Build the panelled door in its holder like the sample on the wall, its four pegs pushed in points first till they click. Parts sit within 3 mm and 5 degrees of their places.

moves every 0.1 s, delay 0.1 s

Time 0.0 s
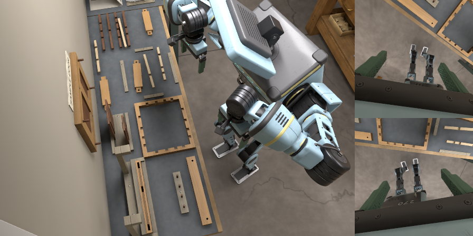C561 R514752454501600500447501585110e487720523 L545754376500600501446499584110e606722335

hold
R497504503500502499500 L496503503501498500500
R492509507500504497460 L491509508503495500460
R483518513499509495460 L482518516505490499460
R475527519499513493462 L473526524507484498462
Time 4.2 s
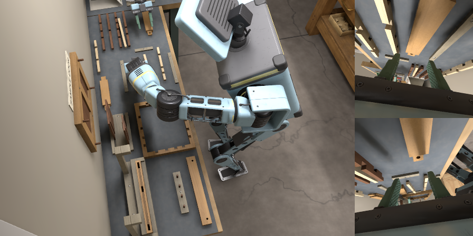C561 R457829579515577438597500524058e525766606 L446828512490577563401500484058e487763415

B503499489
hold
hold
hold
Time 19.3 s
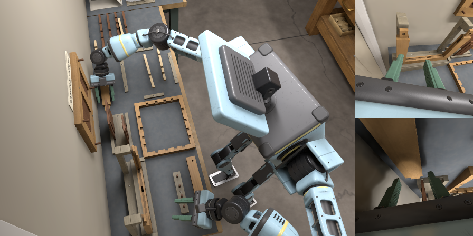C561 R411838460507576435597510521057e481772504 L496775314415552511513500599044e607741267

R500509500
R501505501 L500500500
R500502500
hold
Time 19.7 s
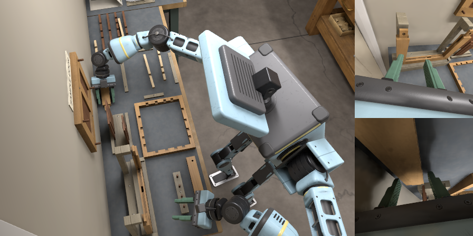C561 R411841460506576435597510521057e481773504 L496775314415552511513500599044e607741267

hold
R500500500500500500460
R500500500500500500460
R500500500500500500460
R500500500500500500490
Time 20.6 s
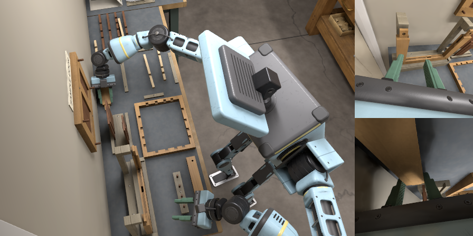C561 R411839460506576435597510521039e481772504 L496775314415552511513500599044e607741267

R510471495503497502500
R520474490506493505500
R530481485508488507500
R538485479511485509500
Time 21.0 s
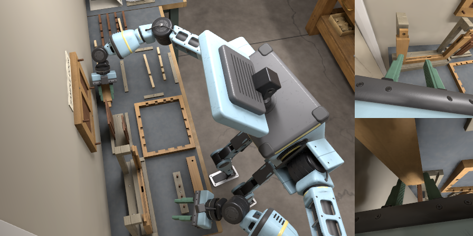C561 R418828457506580441595514529039e487765513 L496775314415552511513500599044e607741267

R543488475514483511500
R545489471515482513500
R546489467516481515500
R544489463517480517500
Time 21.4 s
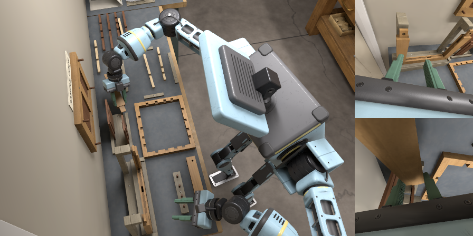C561 R437823445503592461580521556039e492762519 L496775314415552511513500599044e607741267

R540488459518481519500
R536488455518482521500e476486472
R532488452518483522500e468482457
R527488449517485522500e464480443
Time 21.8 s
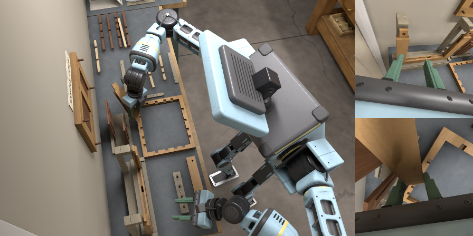C561 R454818427482597485554523581039e483757507 L496775314415552511513500599044e607741267

R524489445515486523500e464480427
R520489443514487524500e469479415
R518489442513487523500e479482409
R516488439511487522500e491485407
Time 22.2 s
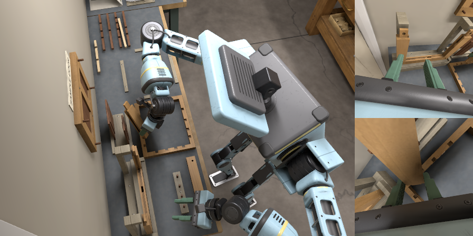C561 R464813403450587499528517595039e470748471 L496775314415552511513500599044e607741267

R514491438509487520500e502490411
R511492436508486517500e510491422
R506492434507485514500e515494433
R500494436506484510500e517498446
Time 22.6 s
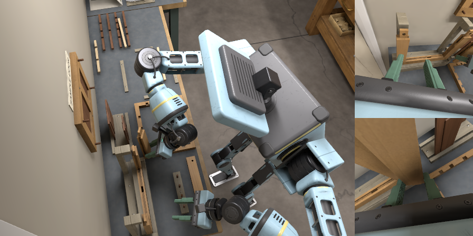C561 R470809375428569498504508600039e473744436 L496775314415552511513500599044e607741267

R494495438505484506500e514499462
R491497448503486502500e510501475
R491499463502489500500e505502487
R492499479501493499500e502501495
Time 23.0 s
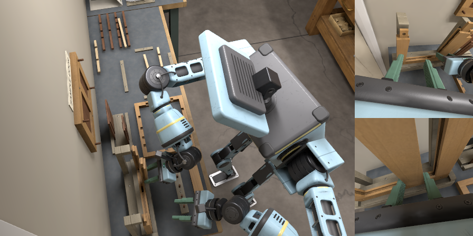C561 R467808350424564486483500599039e478745423 L496775314415552511513500599044e607741267

R496500492
hold
R500500500
hold
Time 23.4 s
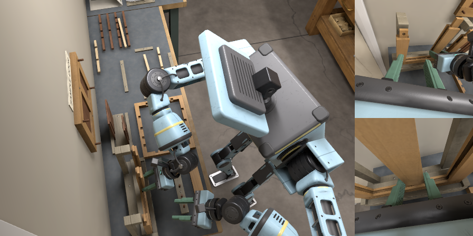C561 R466807347425564484479500598039e478745423 L496775314415552511513500599044e607741267

R499501500500499500500
R499503500
R499505500500499499500
R498505499500498499500
R498505499
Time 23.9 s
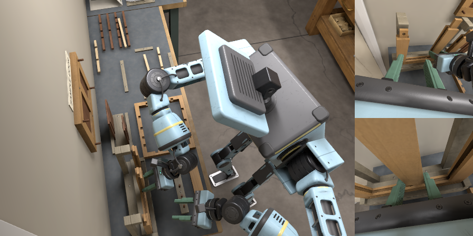C561 R466809347426565482477500597039e478746423 L496775314415552511513500599044e607741267

R498505500500499500500
R499506500500499500500
R500506500
R500506500
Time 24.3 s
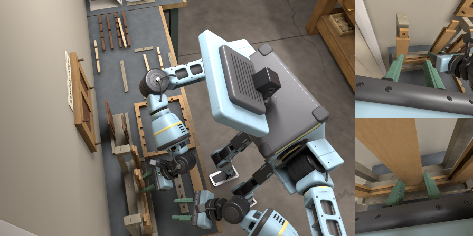C561 R465812346427565481475500597039e477747424 L496775314415552511513500599044e607741267

R500505500
R500505500
R500504500
hold
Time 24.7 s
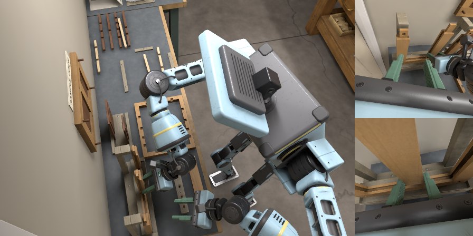C561 R465814346427565481475500597039e477749423 L496775314415552511513500599044e607741267

hold
hold
R500502500
R500504500
R500508500
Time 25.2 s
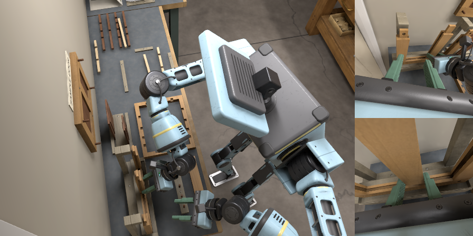C561 R465815346427565481475500597039e477750423 L496775314415552511513500599044e607741267

R500510500
R500508500e501503497
R500505500500500500519e501500498
hold
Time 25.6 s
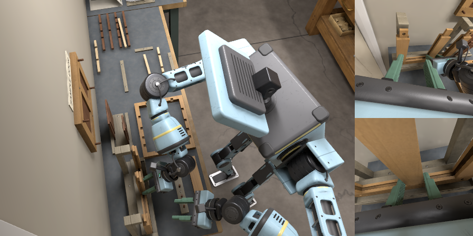C561 R465818346427565481475500597039e477751422 L496775314415552511513500599044e607741267

hold
hold
R501500500
R505498501
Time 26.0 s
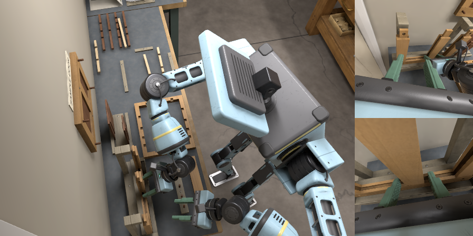C561 R465819346427565481475500597058e477751422 L496775314415552511513500599044e607741267

R511495502
R517491506499501499500
R521488513498504497500
R517486524496511493500e496491512
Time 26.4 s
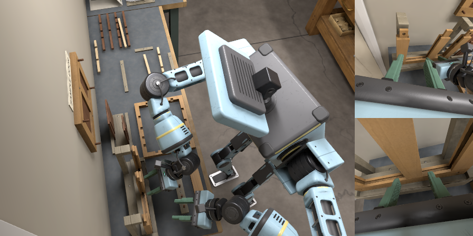C561 R472815350428567482478502597058e477750423 L496775314415552511513500599044e607741267

R511485534493517490478e492493521
R504485542491523486500e487495534
R499485547489526482500e485500544
R495484547488527481500e486499552
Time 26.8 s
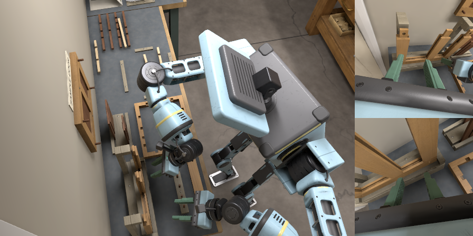C561 R475808367439579494511517598036e472747437 L496775314415552511513500599044e607741267

R493485547488526480500
R489485544488526480500
R485487543488526479500
R479487540488526479500
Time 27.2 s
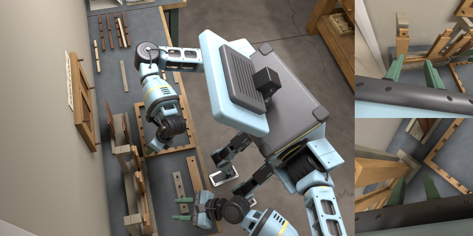C561 R470801386464593497554523581036e469749463 L496775314415552511513500599044e607741267

R473489537489526479500e505508554
R467492534488526480500e508509547
R464494531488526481500e509510540
R462498528488525482500e509509532
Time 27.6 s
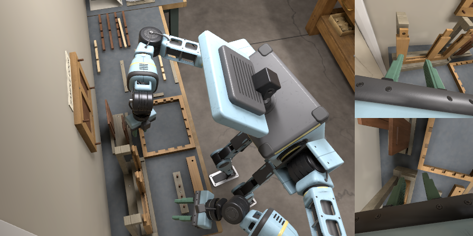C561 R456797401492599488586513549036e472754484 L496775314415552511513500599044e607741267

R463503525489523483500
R472503518492517488500
R482503511495511493500
R491501505498505497500
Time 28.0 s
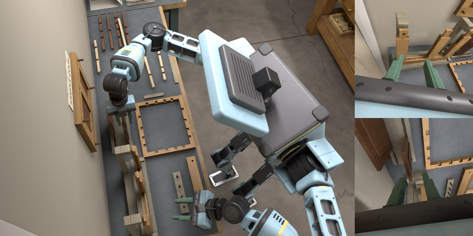C561 R443798410506597475597500523036e474757492 L496775314415552511513500599044e607741267

hold
hold
hold
R500507499
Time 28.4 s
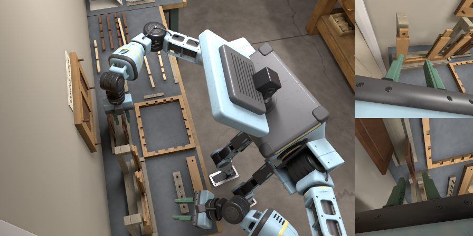C561 R443798410507597475598499522036e474758492 L496775314415552511513500599044e607741267

R499515499499500501500
R499522499
R499524500
R499520500
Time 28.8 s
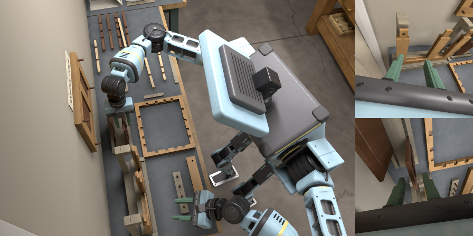C561 R442807410506596474598500522036e474761493 L496775314415552511513500599044e607741267

R500513500499500500464
R500507501
hold
R500500500
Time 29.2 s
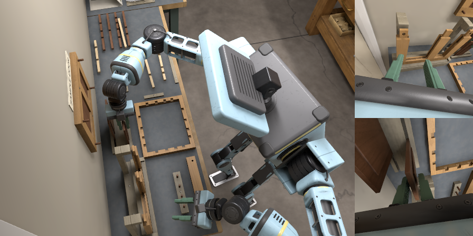C561 R442811410506596473598500522013e475763493 L496775314415552511513500599044e607741267

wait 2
R500499499
R500497499
R500493500
R500487500
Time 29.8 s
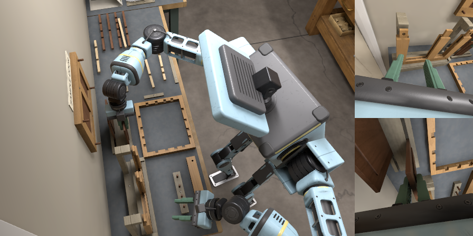C561 R442810410506596473598500522013e475762493 L496775314415552511513500599044e607741267

R501481499
R506474495501500498500
R512467489502500497500e496484488
R520462480503499496500e494481481
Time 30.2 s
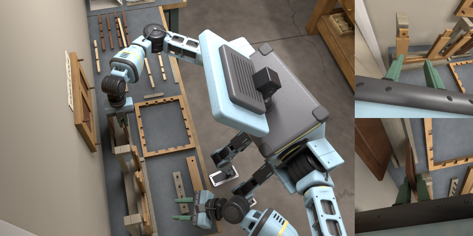C561 R444800408508596474598498522013e474758490 L496775314415552511513500599044e607741267

R527458473503499494500e493478474
R529456468502499494500
R528454464501499495500
R526458462501500495500
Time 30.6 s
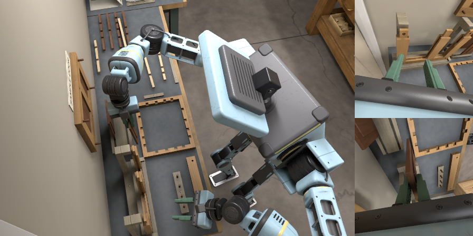C561 R455781396516596478597490523013e471748477 L496775314415552511513500599044e607741267

R523458459500501495500
R519459456
R514461453499501499500e508469454
R507464453498501504500e514464457
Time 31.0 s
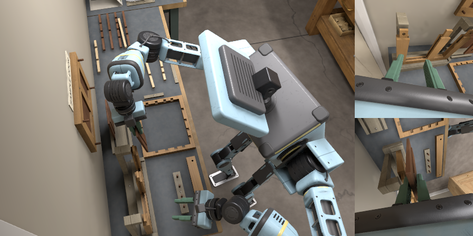C561 R465763377521595478596484522013e472737457 L496775314415552511513500599044e607741267

R502468456497501509500e516469461
R499477465498500510500
R497485478498500509500
R496493490499500506500
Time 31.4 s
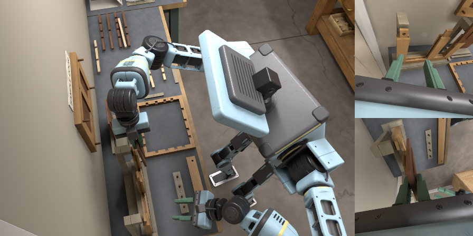C561 R466751360510596476597495522013e478727443 L496775314415552511513500599044e607741267

R498498498
hold
R500500500
hold
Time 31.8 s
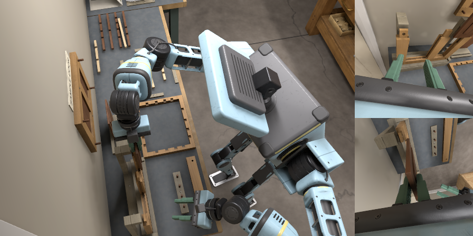C561 R465750358506597475598499522013e478726442 L496775314415552511513500599044e607741267

R498501498499500500500
R497502497
R496503497
R495503498
R495502499
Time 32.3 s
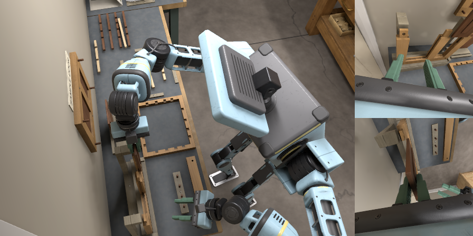C561 R464751357507596474598499522013e478727441 L496775314415552511513500599044e607741267

R495501499500501500500
R495502499
R497504499
R499505500
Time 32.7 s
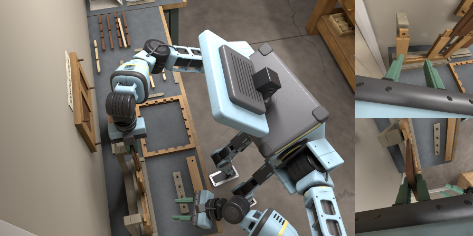C561 R462752357506596474598499521013e478728440 L496775314415552511513500599044e607741267

R500505501
R501505500
R501506500
R500505500
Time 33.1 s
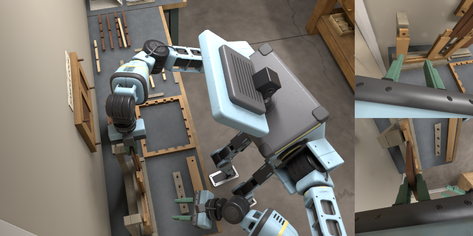C561 R462754357506596474598499521013e477729441 L496775314415552511513500599044e607741267

hold
hold
R500509500
R500520500
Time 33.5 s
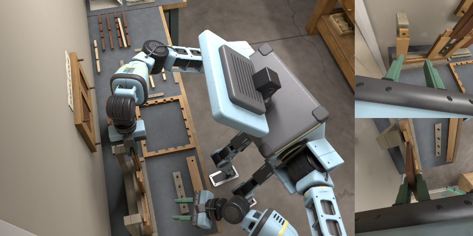C561 R462755357506596474598499521013e476730442 L496775314415552511513500599044e607741267

R500531500
R500538500e492516510
R500542500e492518509
R500542500e493518508
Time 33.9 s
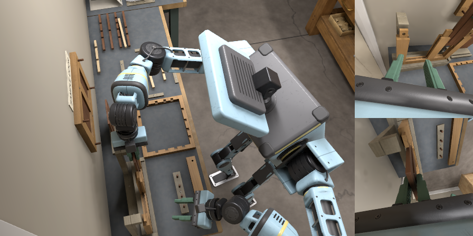C561 R462770357506596474598499521013e473738445 L496775314415552511513500599044e607741267

R500540500
R500536500
R500527500
R500519500
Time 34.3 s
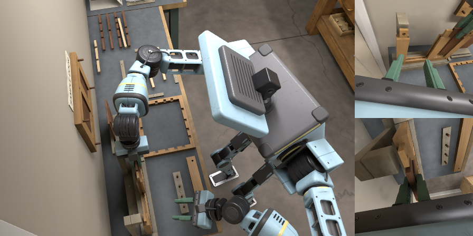C561 R462787357506596474598499521013e470745447 L496775314415552511513500599044e607741267

R500511500
R500507500500500500519
hold
hold
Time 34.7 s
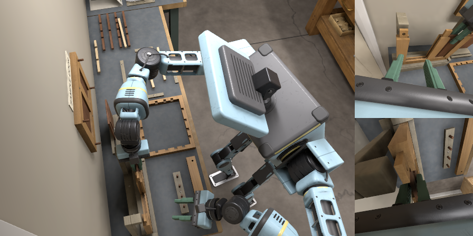C561 R462792357506596474598499521026e470747448 L496775314415552511513500599044e607741267

hold
hold
R500493500
R500485501
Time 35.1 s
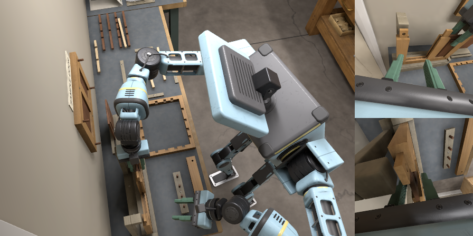C561 R462791357506596474598499521032e470746447 L496775314415552511513500599044e607741267

R499474502499499501500
R497466506499499503514
R491464516497498506500e503481518
R485468528496498507500
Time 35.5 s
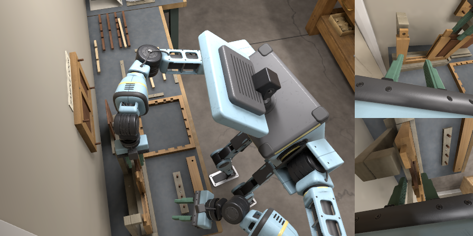C561 R461779359503596473597503522039e471740451 L496775314415552511513500599044e607741267

R478480541495498507500
R475495549495498505500
R473507552496499502500e501514552
R474516551498500499500e504515547
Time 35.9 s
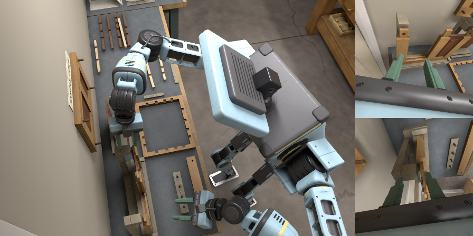C561 R451772378495594465596514524046e471742472 L496775314415552511513500599044e607741267

R474523549499500499500e505517541
R473527548e507519539
R472531547499500501500e508520536
R472532547499501502500e510518533
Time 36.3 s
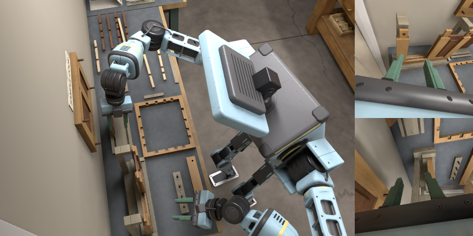C561 R439783399496593463596514524046e474750490 L496775314415552511513500599044e607741267

R473529543499501502500
R475527539499501502500
R481521530499502501500
R488513520499502501500
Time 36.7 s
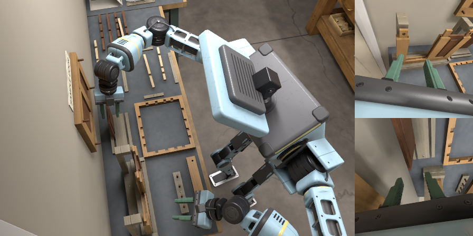C561 R427795418493592461596517522046e478757500 L496775314415552511513500599044e607741267

R494506509
hold
hold
hold
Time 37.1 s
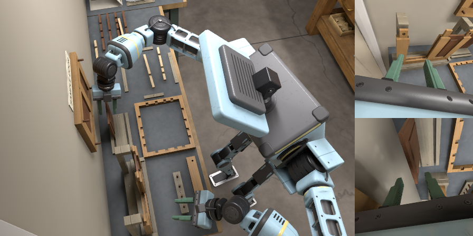C561 R425798421491592461596518521046e479758502 L496775314415552511513500599044e607741267

R499507501500500498500
R499514502500500496500
R500521502501500494500
R501524501502500493500
